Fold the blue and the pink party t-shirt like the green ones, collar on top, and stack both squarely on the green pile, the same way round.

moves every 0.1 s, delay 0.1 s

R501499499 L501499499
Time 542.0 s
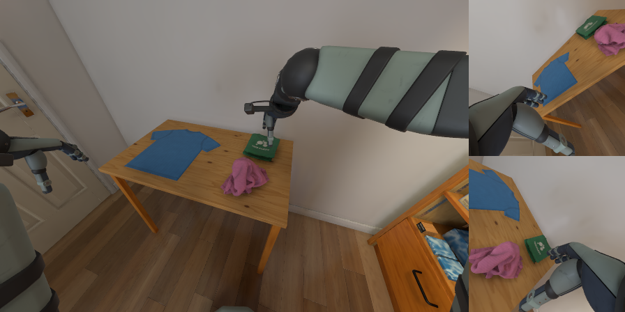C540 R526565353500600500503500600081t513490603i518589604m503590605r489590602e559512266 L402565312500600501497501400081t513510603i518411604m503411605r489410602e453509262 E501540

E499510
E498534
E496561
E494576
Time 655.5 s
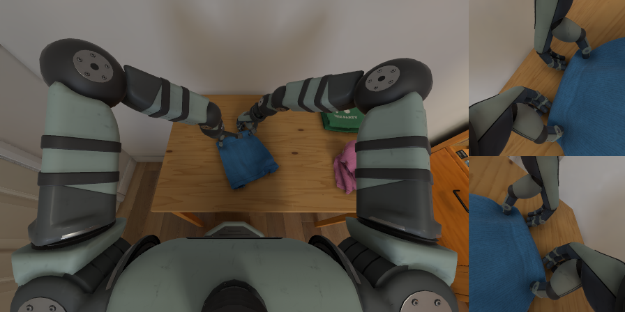C560 R512636359509599492426512566037t512514604i518564606m503564605r489565603e563542304 L486636345500599488501488401037t513486604i518436605m504436605r490435602e446534301 E500560

L500501499
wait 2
Ri500498500m500499500r500498500 L500501498i500501500m500501500r500501500
R501500498t500504501i500496500m500496500r500496500 L500501497t500496500i500503500m500503500r500504500
Rt501505500m500498500r500494500 Lm500501500r500507500
R501500498t500501500r500498500 L500501497t501491499i499505499m500502499
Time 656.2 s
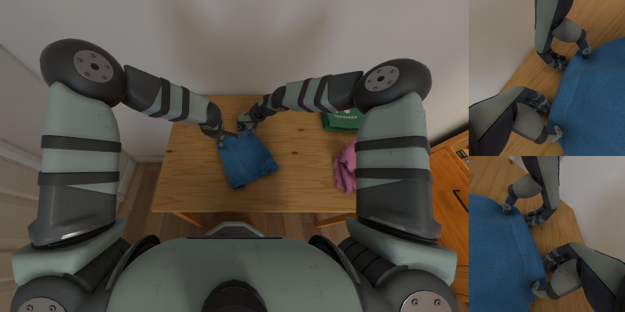C560 R512636359509599492426512566035t512515604i518562606m503563605r489563603e563542304 L486636345500599488501488401035t513485604i518438605m504437605r490437602e446534301 E500560

R501501498t500503500i500497500m500497500r500498500 Lt500498500i500502500m500503500r500501500
R501501498t500504499i500497499m500498499r500497500 L499501498t500496500i500504500m500505500r500502500
R501501498t501512498i500493498m500496499r500495500 L499501498r500501500
Rt502519495i500489497m500495498r500495500 L500502497t500496500i500504500m500504500r500503500
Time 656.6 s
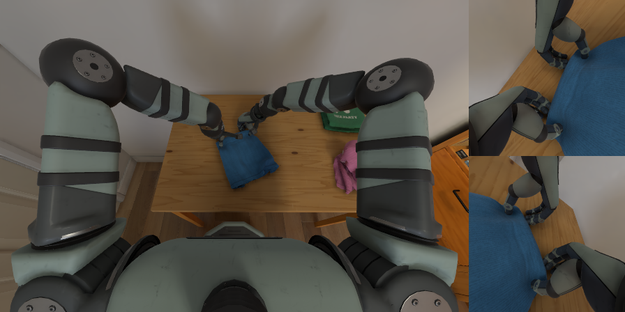C560 R513636358509599492426512566029t512518604i518559605m503560605r489559603e564541304 L486636345500599488501488401029t513482604i518441605m504441605r490441602e446534301 E500560

R501500499t502519495i500490498m500495499 L500502497t500496500m500503500
R501500499t502515495i499492498m500496499r500497500 Lt500496500i500504500m500504500r500504500
R501500499t501509497i499494499m500496500r500497500 L499501497t500496500
R501500498t501508498i499493499m500496500r500496500 Lt500495500r500502500
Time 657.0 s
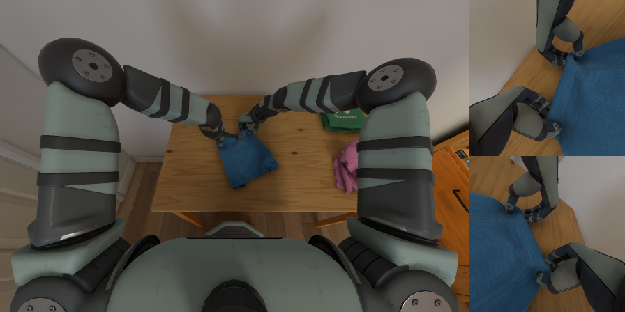C560 R513636358509599492426512566007t514533601i518551604m503555604r489554603e564541304 L486636344500599488501488401022t512480604i518444605m504445605r490445602e446534301 E500560

Ri500493498 Lt500497500r500502500
Rt501509497i500491497m500496499r500497500 L499502498t501489497i499507498m500503499r500505500
Rr500497499 Lt502482494i499511496m500506498r500506500
Rt501510496i500491497m500496499 Lt502480493i499512496m500506498
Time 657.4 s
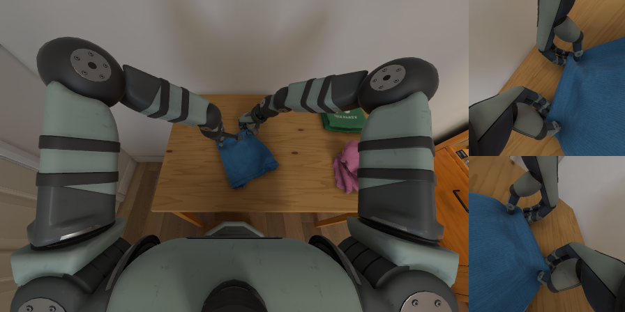C560 R513636358509599492426512566004t514534601i517550604m503552604r489550603e565541304 L486636344501599488501488401018t513477604i518447605m504447605r490448602e446534301 E500560

Ri500490497 Lr500503500
Rr500498500 Lt501489496
Li500508497m500503499
R501501499t501511496i499490497m500496499 Lt501489496i500509497r500502500
Lm500504499
Ri499489497r501498500 Lt501488496
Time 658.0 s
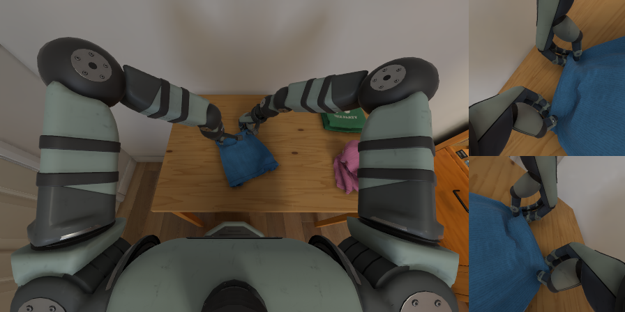C560 R513636358509599492426512566003t514534602i518550605m503550604r489547602e565541304 L486636344501599488501488401003t514468602i517452604m503452604r490454602e446534301 E500560

Rt501512495i499489496 Li500510497r500501500
Ri499488496m501496499 Lm500504499r500501500
Lt501487496r500502500
R501498499 L500498498t501487495i499511496m500505499
R501493498t501513495m500496498r500498500 L500493498t500486495
R501488498 L500489497m500505498r500502499
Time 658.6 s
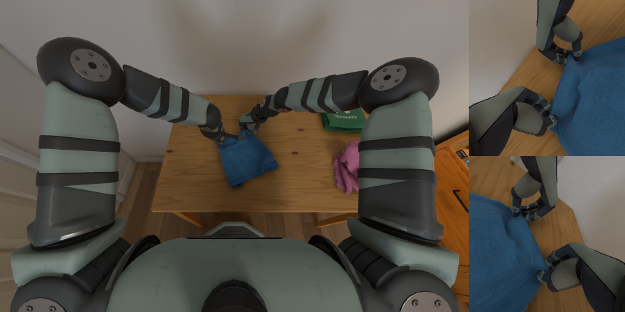C560 R514636358509599492425512566003t514534602i517549605m504550605r490546603e565541304 L486636343501599488501488401002t514467603i519452605m503453604r490456603e446533301 E500560

R501485498m500495498 L500485497t500486495i498512496m501505498
R501484497t501514495i500488496 L500484497m501506498r500502500
R501484497 L501484497t501485494
R501485498 L501486498i499513495
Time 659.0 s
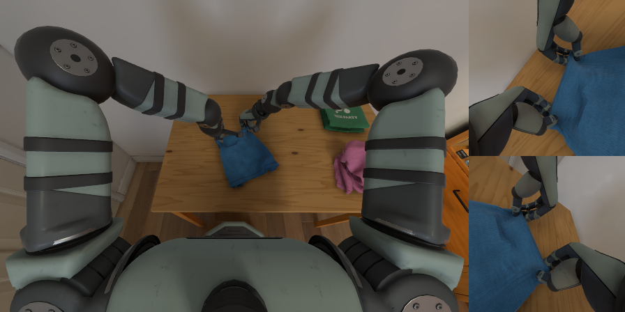C560 R514630357509599492426512566003t514534603i517549605m503549604r490545603e566537301 L486630343500599488501488401002t514467603i517452605m504454605r490458602e446529298 E500560

R501487499t501515494i499487495m500495498r500498499 L500488498m500506497r500501500e496496497
R500492499 L499492499t501484493e496499499
Rm500494498 L499496499r500501500
Rr500499500
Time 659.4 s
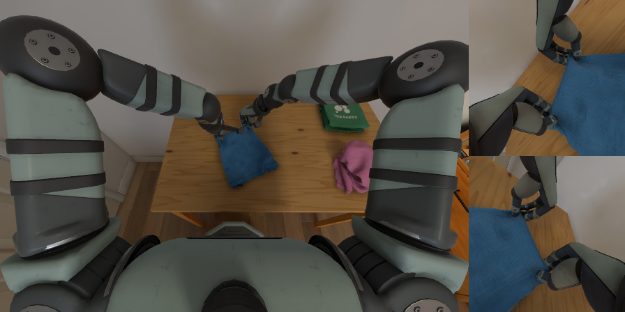C560 R514625357509599492426512566003t514534603i517550606m503549605r490544602e566534300 L486625342500599488501488401001t514467603i517453606m503454605r490459602e444527296 E500560

hold
Ri500486495
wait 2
R501493497501501500500r500499500 L499494499501501501500
R501487496502503500500 L499487499502503501500
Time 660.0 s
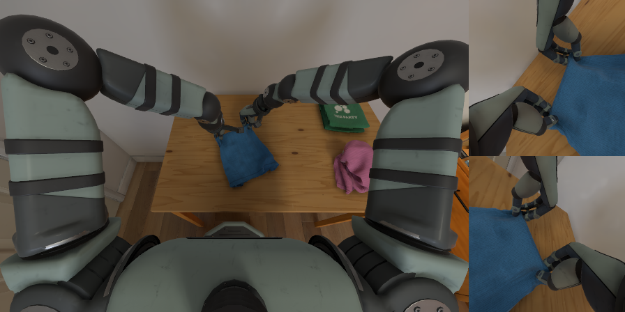C560 R514625356509599492426512566002t514534603i516549606m503549605r490544602e566534299 L486625342500599488501488401001t513467603i516453606m503454605r490460602e444527296 E500560

R501483495503504501500 L500483499502504501500
R501483495503504501500m501494498e507493494 L499483500502505501500
R501482496503505501500 L499482501503505501500
R502482497502505501500 L499481502503505501500
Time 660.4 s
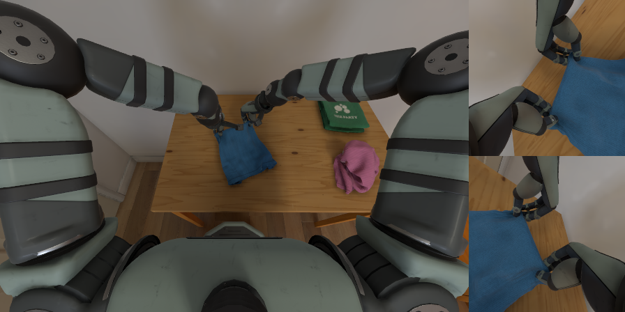C560 R514618355507600496429508570002t514534603i516549606m503548605r489543603e569530297 L486618343498600491495491401001t513467603i516453606m503454605r490460602e443523294 E500560

R502480497503505501500t501516493r500499499 L499480502503505501500
R502479497503505501500 L499479502504505501500
R502478497503506501500 L499478503504505501500
R502478498504506501500r500499500 L500478503503506501500
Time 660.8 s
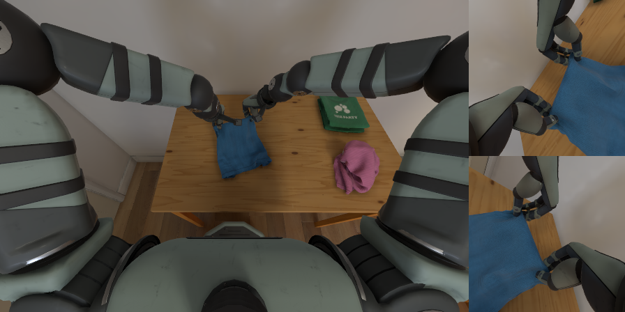C560 R515610354505600499435504576002t513534603i516549606m504548605r489543602e571525292 L486610344496600497487496401001t514467603i516453606m503454605r490460602e441519289 E500560

R503478498504506501500 L500478504503506501500
R503477499504506501500 L500477505504506501500
R503476500504506501500 L500476506504506501500
R503476501504505501500 L500475507505506501500
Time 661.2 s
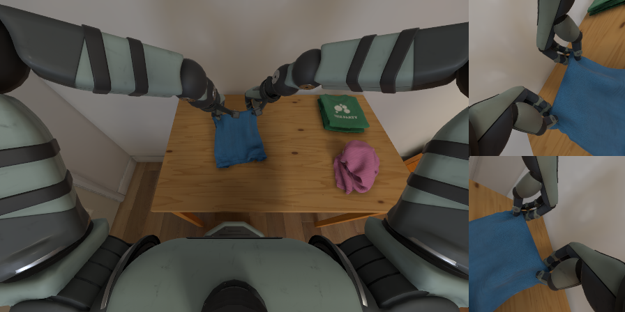C560 R516600354504600505442498582002t513534603i516549606m504548605r489543602e572520287 L486600347494600502479501402001t514467603i516453606m503454605r490460602e438515285 E500560

R504475502504505501500 L501474508505505501500
R504474504504506500500 L502474510504505501500
R505475505504506500500 L503474511504506501500e496499497
R505476506504506500500 L502476512504506501500
